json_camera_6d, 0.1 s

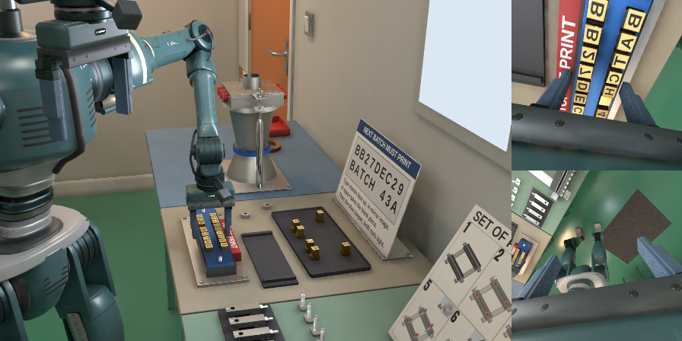R -203 -67 768, 0 93 38, -46 33 -82, 110. L -108 148 1495, -1 92 38, -98 8 -20, 69. Base. Camera 749, 0 -93 -38
{"right": {"position": [-0.203, -0.067, 0.768], "rotation": [0.888, 0.177, -0.424, -0.460, 0.334, -0.823], "gripper": 0.110}, "left": {"position": [-0.108, 0.148, 1.495], "rotation": [0.216, 0.375, -0.901, -0.976, 0.078, -0.202], "gripper": 0.069}, "base": [0.000, 0.000, 0.000]}

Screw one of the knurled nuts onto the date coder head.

{"right": {"position": [-0.203, -0.067, 0.768], "rotation": [0.888, 0.177, -0.424, -0.460, 0.334, -0.823], "gripper": 0.110}, "left": {"position": [-0.108, 0.147, 1.494], "rotation": [0.217, 0.376, -0.901, -0.976, 0.078, -0.202], "gripper": 0.069}, "base": [0.000, 0.000, 0.000]}
